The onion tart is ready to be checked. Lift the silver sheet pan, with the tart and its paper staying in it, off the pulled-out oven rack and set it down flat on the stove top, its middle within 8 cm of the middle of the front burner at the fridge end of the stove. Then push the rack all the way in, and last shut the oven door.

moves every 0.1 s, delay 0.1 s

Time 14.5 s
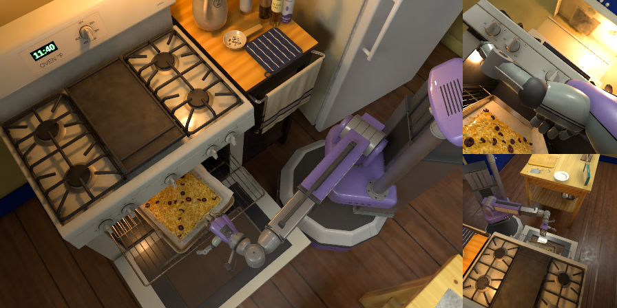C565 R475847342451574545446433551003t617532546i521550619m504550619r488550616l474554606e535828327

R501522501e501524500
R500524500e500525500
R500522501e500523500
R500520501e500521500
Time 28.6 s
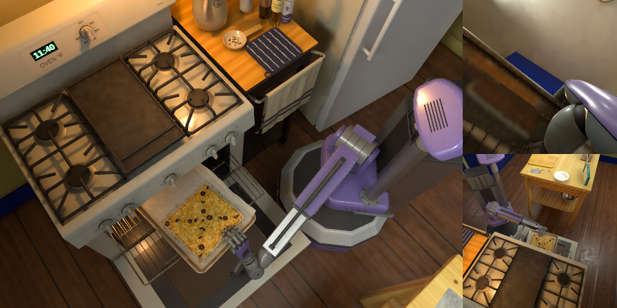C565 R491875339432480571518402491027t513514625i521556621m504555623r488551620l472572607e538902326

R500502501497499498500t502508496i500516501m500513499r500517500l500505500
R500504501496499497500t503510497m500510500r500511499
R501504501496499496500t503513496
R501505500496500495500t502515497r501505499
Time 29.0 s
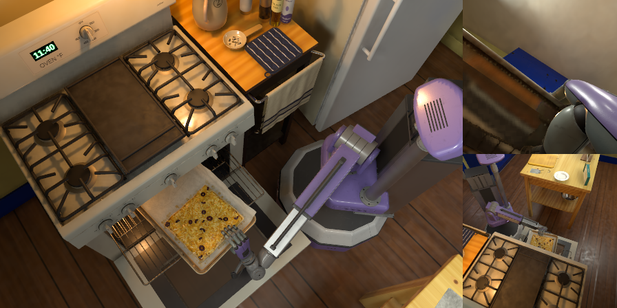C565 R491877340431486571515401495045t514512623i521573623m504572623r487570620l472576607e539902326

R501504501495500495500t502516496
R501505501495500495500t501515497
R501506501496499496500t501516497r500501500
R500508500497499496500t501515497
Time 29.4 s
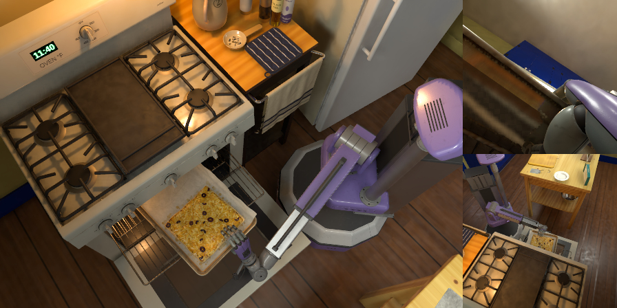C565 R491880340430495571508400501042t515517622i521574623m504573623r488574619l472577607e541901324

R500509501498500497500t501516497
R500509501498500498500t501516497
R500510501498500498500
R500508501499500498500
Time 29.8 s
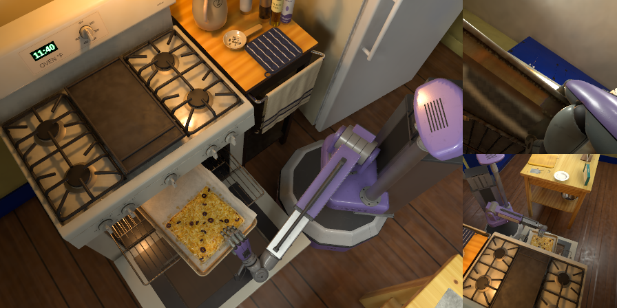C565 R490884340429500571504400504032t516527620i521574623m504573623r488574619l472577607e542902324

R500507501t500504499l500499500
R500506501t500501500
R499504501t500498501l500498500
R499503501500500502500t499493502
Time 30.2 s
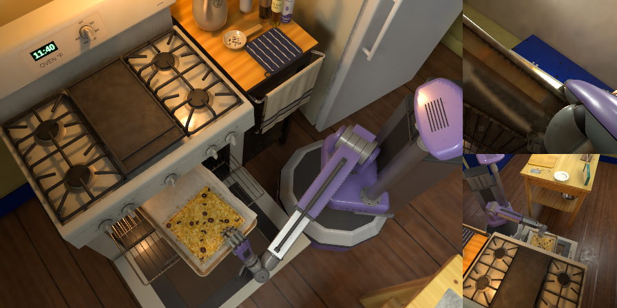C565 R491886340430503571501400505027t516531620i521574623m504573623r488574619l472577607e543902323

Rt499492502
Rt499493501l500500501
Rt500501501i500499500m500497500r500498500l500494501
Rt500504500i500496500m500494500r500496500
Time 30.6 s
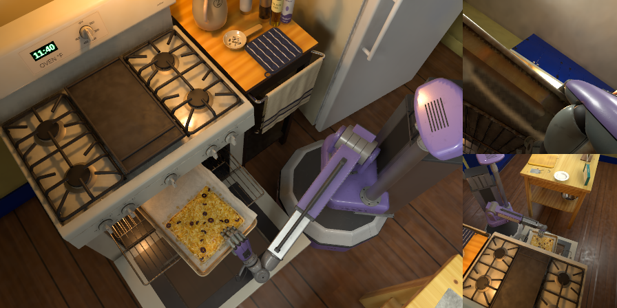C565 R491886340430504571500400505035t515523622i521574623m504573623r488574619l472578607e543902323

Rr500496500l501500500
Rt500504500i500496500m500494500r500496500
Rt500504500i500496500m500494500r500496500
Ri500496500m500494500r500496500
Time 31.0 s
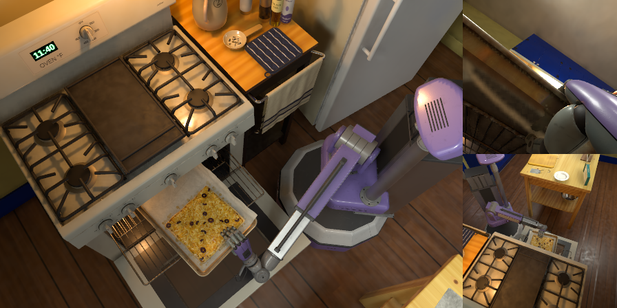C565 R491886340430504571500400505024t515528622i521569623m504566623r488569619l473577607e543902323

Rt500504500i500496500m500494500r500496500l499500500
Rt500504500i500496500m500493499r500496500
Ri500496500m500492499r500496500
Rt500499500i500495499m500497498r500495500l501499500
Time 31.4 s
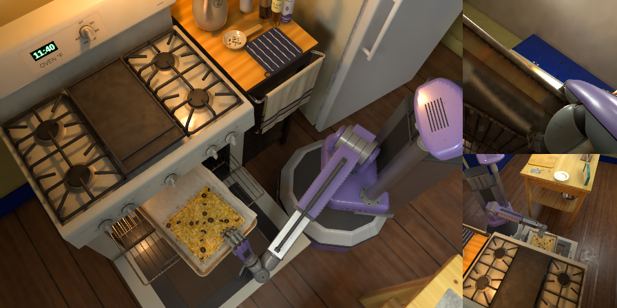C565 R491886340430504571500400505016t515532622i521564623m504563624r488565619l472579607e543902323

Ri500495499m500498498r500495500
Rr500494500
Ri500497499r500499499l500501500
Ri500496499l500502500
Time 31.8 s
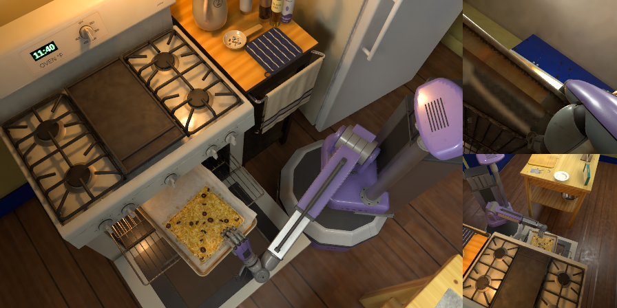C565 R491886340430503571500400505017t515531622i521563623m504563623r487564621l473579607e543902323

Ri500497500
Rm500499500
Rr500499500
Ri500495499
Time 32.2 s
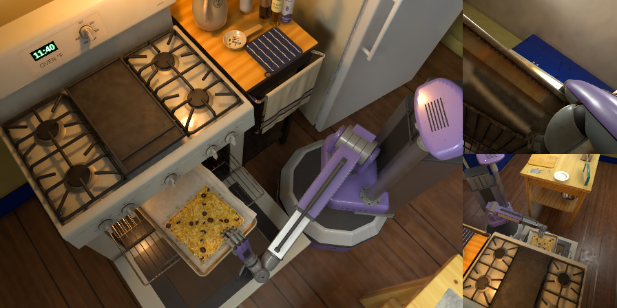C565 R491886340430503571500400505017t515531622i521563623m504563624r487565620l472582606e543902323

Rt500502499i500498499m500498499l500499500
Rt502521492i499488497m501492497r501496499
Rt505536481i499478493m501487495r501493498l500498500
Rt507542474i499473490m501485493r501492498l500497501
Rt507541474m501485493l500499500
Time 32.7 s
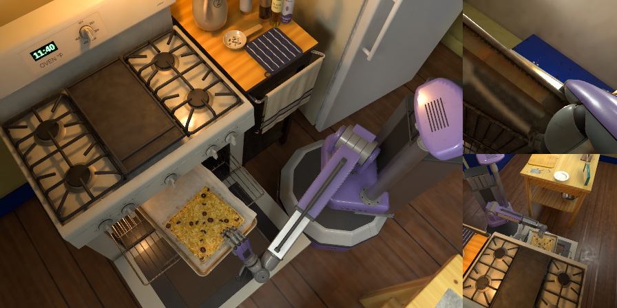C565 R491886340430503571500400505013t515534621i521562623m504562623r488564620l472581606e543902323

Ri499473490m501484493l500501500
Rt507541473i499473489l500498500
Rt507542473i499472489m501483493
Ri499472489r501492497l500499500
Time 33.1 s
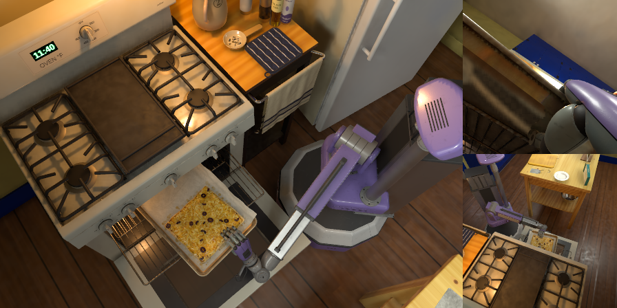C565 R491886340430504571500400505012t515535621i521562623m505563623r488564620l472582606e543902323

Rl500488501
hold
R499502501m499482492
R499501501501500505500l501493501
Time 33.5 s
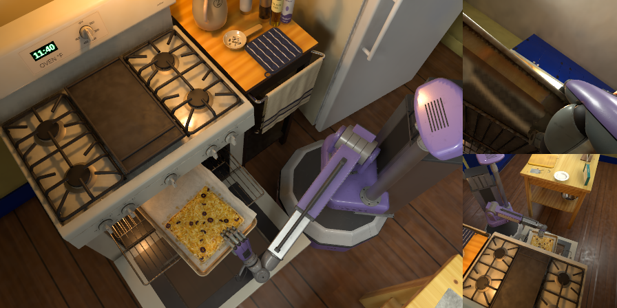C565 R491886340430504571500400505012t516535621i522562623m505562624r488564620l472572607e543902323

R500500501502500506500
R500498500503500508500t507543472r500493498
R500496500504500509500i499472489l500501500
R501494500504500510500l500503500
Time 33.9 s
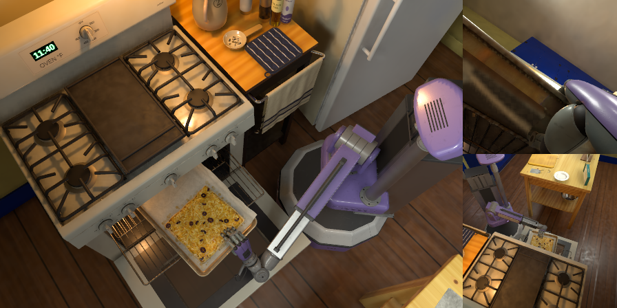C565 R491885340430500571503400502012t515532622i521559622m502560623r488562619l472569608e543903324

R501491500504501510500t508546471i499474489
R502488500504501509500t508548470r501495499
R501485500503501508500t508550470m503487494
R501483500503501507500t508550469i499476489
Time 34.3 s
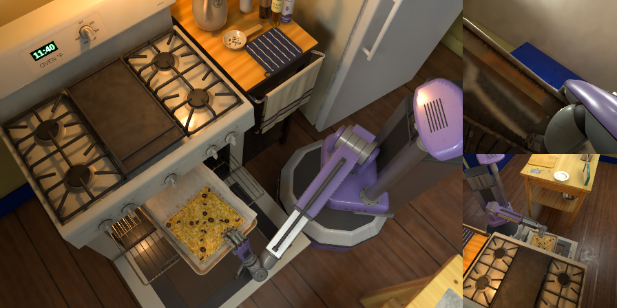C565 R491883340430494571507400499012t515529622i521556621m502556622r488558618l472574608e542904325

R500483500m502487494r500497499
R501483501502500505500t507551469r500497499l500499500
R501486501
R501490501
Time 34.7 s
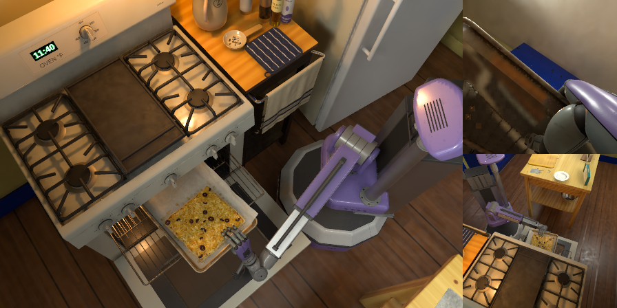C565 R491877340430492571510400499013t516527623i521556621m505555622r488555618l473574608e541900325

R500494500m500488494
hold
R500497501504500506500
R501497501505500507500
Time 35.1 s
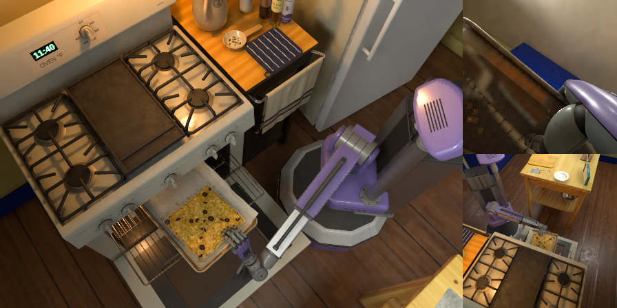C565 R491876340430492571510401499013t516527623i521556621m505554622r488555618l473574608e541898325

Rt507553468
R501497501504500506500
R500497501504500505500
hold
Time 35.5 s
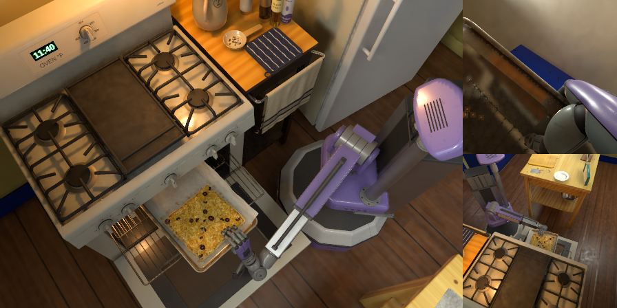C565 R491876340431489571513401497013t516527623i521556621m505554622r488555618l473574608e540899325

hold
hold
R501497501504500505500
hold
R500497501
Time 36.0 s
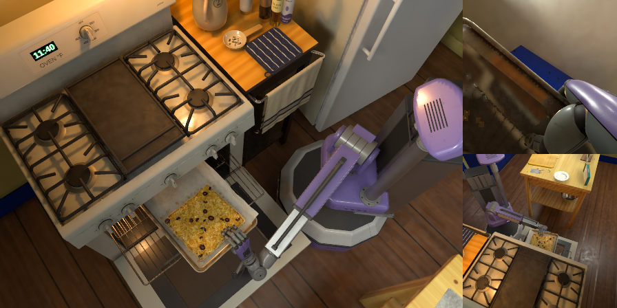C565 R491875340431488571513401496013t516527623i521556621m505554622r488555618l473574608e540899325

hold
hold
hold
R501497500
R502496500504500503500
